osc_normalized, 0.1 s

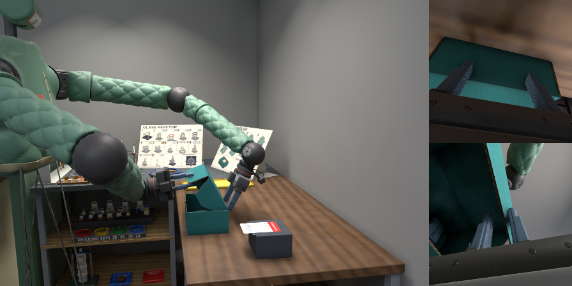R 683 -20 176, 98 13 14, -14 -2 99, 27. L 817 16 74, -46 -6 -88, 13 -99 0, 89. Base. Camera 791 -1261 503, -2 99 -15, 100 1 -2

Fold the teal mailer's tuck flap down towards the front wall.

[-0.011, -0.003, -0.044, -0.012, 0.109, 0.000, 0.31, 0.000, 0.000, 0.000, 0.000, 0.000, 0.000, -0.62, 0.000, 0.000, 0.000]
